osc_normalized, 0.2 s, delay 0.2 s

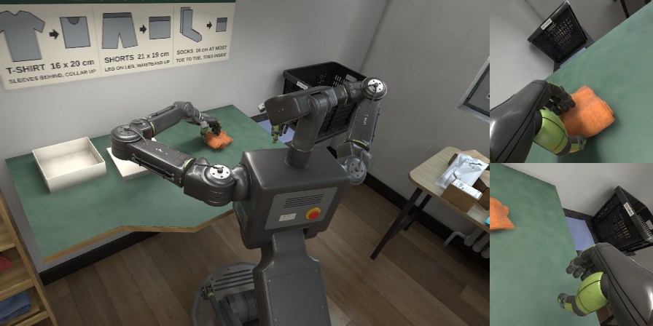R 386 -122 123, -1 -1 -100, 94 -34 0, 35, tips 15 22 125, 21 72 126, 4 72 125, -12 73 121, -27 74 110. L 521 107 45, 10 -21 -97, -44 86 -24, 48, tips 15 -15 124, 21 -78 125, 4 -78 125, -12 -79 122, -28 -81 109. Base. Camera -576 443 820, 71 -34 -61, -31 -94 16

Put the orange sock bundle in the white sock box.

[-0.005, 0.001, 0.002, 0.000, 0.000, 0.000, 0.26, 0.000, 0.000, 0.000, 0.000, 0.000, 0.000, 0.000, 0.000, 0.000, 0.000, 0.000, 0.000, 0.000, 0.000, 0.000, -0.001, -0.002, -0.073, 0.000, 0.000, 0.000, 0.00, 0.000, 0.000, 0.000, 0.000, 0.000, 0.000, 0.000, 0.000, 0.000, 0.000, 0.000, 0.000, 0.000, 0.000, 0.000, 0.000, 0.000, 0.000]
